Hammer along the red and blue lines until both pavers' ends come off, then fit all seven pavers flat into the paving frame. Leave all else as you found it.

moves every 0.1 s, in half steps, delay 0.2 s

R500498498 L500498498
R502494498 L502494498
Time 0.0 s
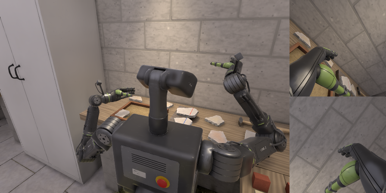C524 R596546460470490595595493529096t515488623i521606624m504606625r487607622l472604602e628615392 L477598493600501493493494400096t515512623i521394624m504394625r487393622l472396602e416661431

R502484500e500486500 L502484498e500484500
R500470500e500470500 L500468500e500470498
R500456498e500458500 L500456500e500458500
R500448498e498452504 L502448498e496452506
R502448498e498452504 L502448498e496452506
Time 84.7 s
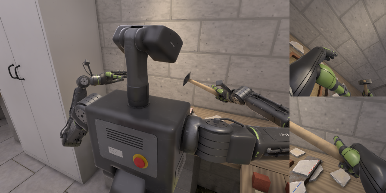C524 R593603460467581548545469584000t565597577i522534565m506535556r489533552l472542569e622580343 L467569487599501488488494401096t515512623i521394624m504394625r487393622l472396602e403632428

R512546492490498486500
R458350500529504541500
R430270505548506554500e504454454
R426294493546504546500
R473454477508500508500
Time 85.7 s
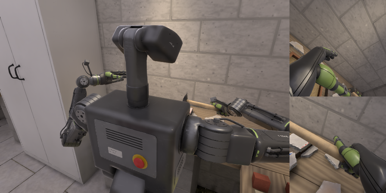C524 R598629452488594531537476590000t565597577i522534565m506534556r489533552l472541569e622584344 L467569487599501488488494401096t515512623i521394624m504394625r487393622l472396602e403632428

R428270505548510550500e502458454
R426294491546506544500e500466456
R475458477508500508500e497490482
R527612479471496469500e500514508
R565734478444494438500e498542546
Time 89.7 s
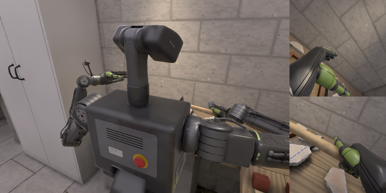C524 R586618437480590539540471587000t565597577i521534565m506534556r489533552l472542569e621580328 L467569487599501488488494401096t515512623i521394624m504394625r487393622l472396602e403632428

R492464504512502510500
R488446506518502513500
R484438509521502515500
R486442507519502515500
R492468504512502510500
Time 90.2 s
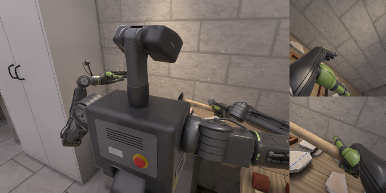C524 R584611438477586545542467584000t565597578i521534565m506534556r489533552l472542569e621579327 L467569487599501488488494401096t515512623i521394624m504394625r487393622l472396602e403632428

R512536498492500492500
R536616491469496475500
R561710484442494452500e506536550
R567738478434492444500e503552576
R514548493486498491500e501508514
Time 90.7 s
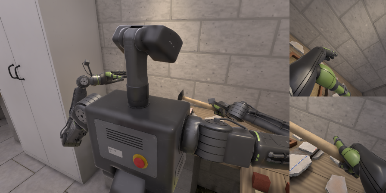C524 R586616438481588543541467585000t565597577i521534565m506534556r489533552l472542569e621580328 L467569487599501488488494401096t515512623i521394624m504394625r487393622l472396602e403632428

R460352503537506533500e494468456
R445278536555510540500e497466476
R458312548547506536500e502476506
R501460528508502508500
R538604501471496473500
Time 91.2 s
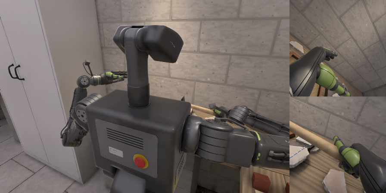C524 R586613440477586546542466584000t565597577i521534565m506534556r489533552l472542569e621580328 L467569487599501488488494401096t515512623i521394624m504394625r487393622l472396602e403632428

R567726484438492446500
R571744477432492442500e501550572
R514546492488498490500e499506514
R458350502537506533500i500501497e498466454
R441272530556512542500e501464468
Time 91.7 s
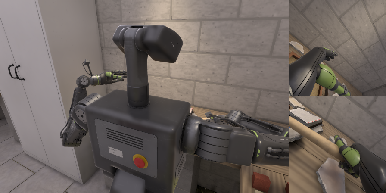C524 R596639443495597524533479592000t564601571i522534564m506535558r489533556l472542574e621586339 L467568487599501488488494401096t515512623i521394624m504394625r487393622l472396602e403632428

R451300538549506538500e502470496
R497458518510500508500
R538612497469496473500
R571734481436494444500
R571748475432492440500e497552572
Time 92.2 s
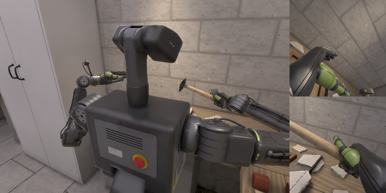C524 R586604448472581552545463582000t565597577i521534565m506534556r489533552l472542569e622579333 L466569487599500488488494401096t515512623i521394624m504394625r487393622l472396602e403632428

R514548492488498488500e499506514
R460364497533506529500e500470456
R456352508535506525500e499470472
R474424505e500486494
hold
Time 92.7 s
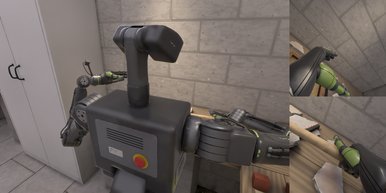C524 R594628445485592535539473588000t565597577i521534565m506535556r489533552l472542569e622583336 L467569487599501488488494401096t515512623i521394624m504394625r487393622l472396602e403632428

hold
hold
hold
R496482498504502506500
R494466502506502512500
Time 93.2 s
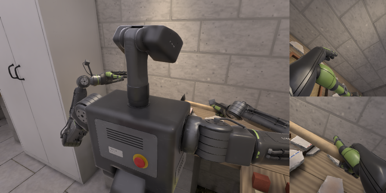C524 R591619447482590540539469587000t565597577i521534565m506535556r489533552l472542569e622581335 L467569487599501488488494401096t515512623i521394624m504394625r487393622l472396602e403632428

R490446506511500518500
R488434508513500520500
R486428510515502521500
R486432510513502524500
R488446506511500520500
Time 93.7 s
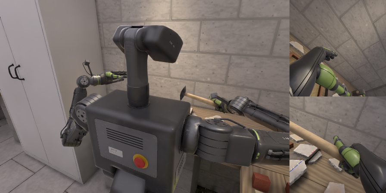C524 R589609448474585546543468584000t565597577i521534565m506535556r489533552l472542569e622580335 L467569487599501488488494401096t515512623i521394624m504394625r487393622l472396602e403632428

R496476502504500510500
R518560493484498487500
R541652484461496461500e499516526
R565740478440494440500e498538554
R567748476438494436500e495554572
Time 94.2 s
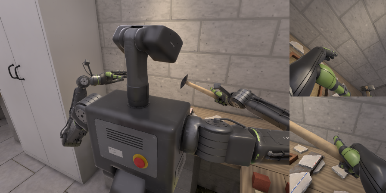C524 R588603449469583547545469584000t565597577i521534565m506535556r489533552l472542569e622579336 L467569487599501488488494401096t515512623i521394624m504394625r487393622l472396602e403632428

R514548492488500488500e499510514
R460352503533504537500e501466460
R445272536550508548500e503460472
R456296546546504544500e502468500
R499456522508500508500
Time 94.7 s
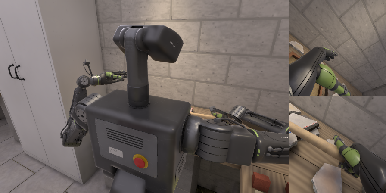C524 R595627447482593531540478589000t565597577i521534565m506535557r489533552l472542569e622582338 L467569487599501488488494401096t515512623i521394624m504394625r487393622l472396602e403632428

R536610497471498469500
R565736478442496438500
R567748474440494434500e492554566
R514550490488498486500e498506512
R462352503531504537500e504462458
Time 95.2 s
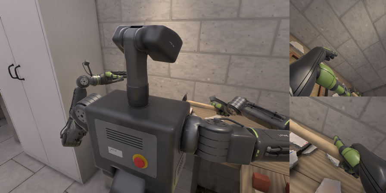C524 R597629451488596527538479590000t565597577i521534565m506535556r489533552l472542569e622583344 L467569487599501488488494401096t515512623i521394624m504394625r487393622l472396602e403632428

R451272542548508552500e503456482
R464298559542504549500
R503454532508500510500
R538612497473496467500
R565736474446496434500e494540546
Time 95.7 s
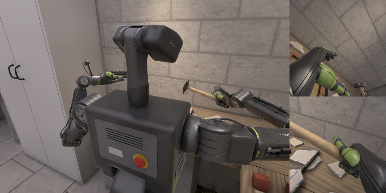C524 R592603458466582545546472584000t565597577i521534565m506535556r489533552l472542569e622579343 L467569487599501488488494401096t515512623i521394624m504394625r487393622l472396602e403632428

R565748472443496430500e488552564
R512546492490498486500e498508510
R462366499527502535500e507466460
R460350509529504529500e505468472
R476420505514500511500
